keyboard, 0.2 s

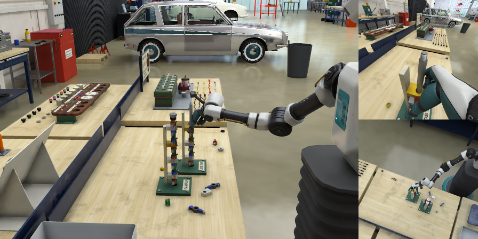R 44 621 1704, -53 84 4, 7 0 100, 69, tips 15 -10 124, 15 104 124, 6 44 76, -10 40 65, -21 39 59. Base. Camera 1587, 0 32 95, 100 1 0

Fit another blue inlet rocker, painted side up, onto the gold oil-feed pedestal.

> d21 r5 s2 x1
